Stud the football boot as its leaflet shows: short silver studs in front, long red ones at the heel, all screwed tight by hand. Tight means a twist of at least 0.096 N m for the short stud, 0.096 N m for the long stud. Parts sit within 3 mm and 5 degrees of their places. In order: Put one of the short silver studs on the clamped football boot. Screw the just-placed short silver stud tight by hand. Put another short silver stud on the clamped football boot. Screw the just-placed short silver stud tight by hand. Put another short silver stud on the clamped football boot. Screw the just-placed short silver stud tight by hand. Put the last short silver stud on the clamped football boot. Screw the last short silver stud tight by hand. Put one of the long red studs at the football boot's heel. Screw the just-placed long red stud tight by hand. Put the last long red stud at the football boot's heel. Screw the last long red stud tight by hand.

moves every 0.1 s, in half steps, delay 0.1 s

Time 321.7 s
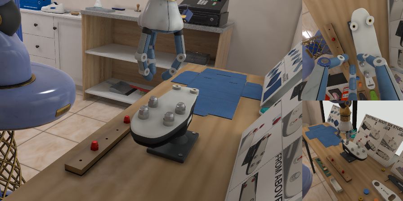C522 R507539397500600500543500410026t500479646i518510646m482511646e444447438

R471500541501384502500e458482498
R470500542501382502500e458482495
R470500542503382500500
R471504541503384500500
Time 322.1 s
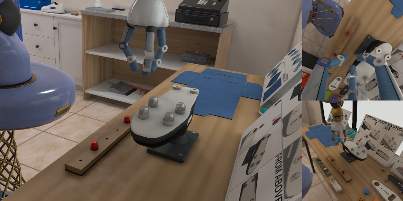C522 R501539406500600499597499476026t500479646i518510646m482511646e434443437

R473512540501382502500
R475520536501382502500
R480530529501382502500
R485538523501382502500
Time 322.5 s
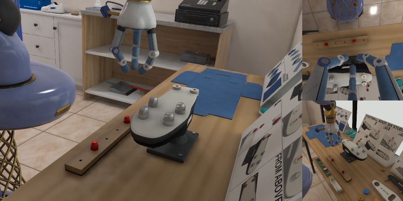C522 R495543414500600500581500559026t500479646i518510646m482511646e427441435

R491546515503382500500
R496548508503382500500
R497550503502382499500
R498550501502382499500
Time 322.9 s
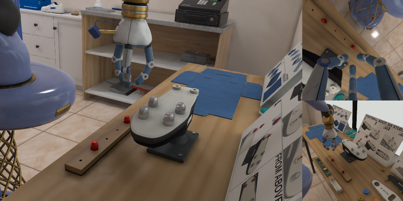C522 R493553417500600500505500600026t500479646i518510646m482511646e430441435

R497550500500384500500e530512496
R500550500502382499500e531512493
R500550500502382499500
R499544498502404499500
